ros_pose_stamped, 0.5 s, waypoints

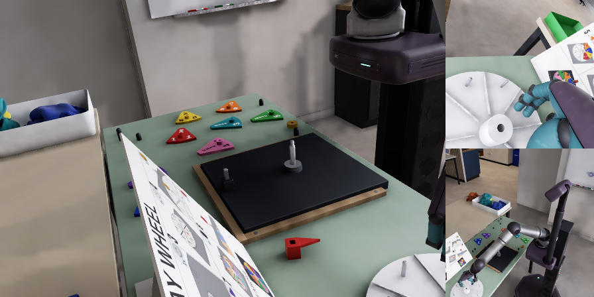R 405 598 87, -1 0 -100, 77 64 0, 60, tips 15 9 125, 24 84 125, 6 84 125, -10 40 66, -21 39 59. Base. Camera 758 813 448, -25 -86 -45, -93 34 -12
pose: {position: {x: 0.4045, y: 0.5980, z: 0.0869}, orientation: {x: -0.424, y: -0.905, z: 0.001, w: 0.004}}
gripper: {position: 0.0598}
thumb: {thumb_x: 0.0150, thumb_y: 0.0094, thumb_z: 0.1245}
index: {index_x: 0.0236, index_y: 0.0842, index_z: 0.1254}
middle: {middle_x: 0.0063, middle_y: 0.0842, middle_z: 0.1251}
ring: {ring_x: -0.0103, ring_y: 0.0398, ring_z: 0.0656}
little: {little_x: -0.0209, little_y: 0.0389, little_z: 0.0593}
base: {forward: 0.0000, left: 0.0000, turn_left: 0.000}

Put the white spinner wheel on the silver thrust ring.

pose: {position: {x: 0.4045, y: 0.6110, z: 0.0775}, orientation: {x: -0.424, y: -0.906, z: -0.002, w: 0.003}}
gripper: {position: 0.0602}
thumb: {thumb_x: 0.0150, thumb_y: 0.0089, thumb_z: 0.1245}
index: {index_x: 0.0236, index_y: 0.0843, index_z: 0.1254}
ring: {ring_x: -0.0104, ring_y: 0.0398, ring_z: 0.0656}
little: {little_x: -0.0203, little_y: 0.0388, little_z: 0.0595}
base: {forward: -0.0001, left: -0.0001, turn_left: 0.000}
